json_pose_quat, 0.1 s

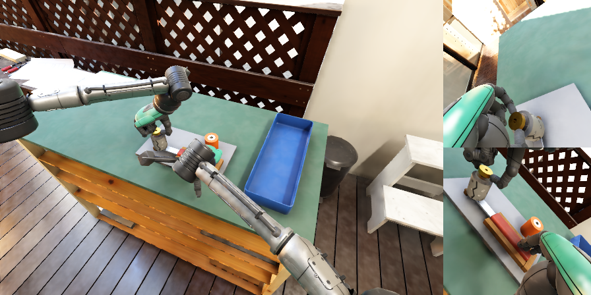R 493 166 47, 1 1 -100, 87 49 1, 96, tips 15 -12 123, 21 106 124, 4 107 125, -13 107 122, -28 104 102. L 517 356 81, 0 1 -100, 43 -90 0, 14, tips 17 -27 106, 18 -67 108, 6 -45 63, -10 -42 56, -22 -42 51. Base. Camera 235 -81 541, 56 38 -74, 56 -83 -1
{"right": {"position": [0.493, 0.166, 0.047], "rotation": [0.000, 0.504, 0.863, 0.006], "gripper": 0.096, "thumb": [0.015, -0.012, 0.123], "index": [0.021, 0.106, 0.124], "middle": [0.004, 0.107, 0.125], "ring": [-0.013, 0.107, 0.122], "little": [-0.028, 0.104, 0.102]}, "left": {"position": [0.517, 0.356, 0.081], "rotation": [0.002, -0.976, -0.220, -0.001], "gripper": 0.014, "thumb": [0.017, -0.027, 0.106], "index": [0.018, -0.067, 0.108], "middle": [0.006, -0.045, 0.063], "ring": [-0.010, -0.042, 0.056], "little": [-0.022, -0.042, 0.051]}, "base": [0.000, 0.000, 0.000]}

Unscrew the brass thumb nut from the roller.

{"right": {"position": [0.493, 0.165, 0.045], "rotation": [-0.003, 0.504, 0.864, 0.001], "middle": [0.004, 0.105, 0.126]}, "left": {"rotation": [0.002, -0.976, -0.218, 0.000], "gripper": 0.018, "thumb": [0.017, -0.023, 0.106], "index": [0.018, -0.070, 0.107], "ring": [-0.010, -0.043, 0.056], "little": [-0.021, -0.042, 0.051]}}
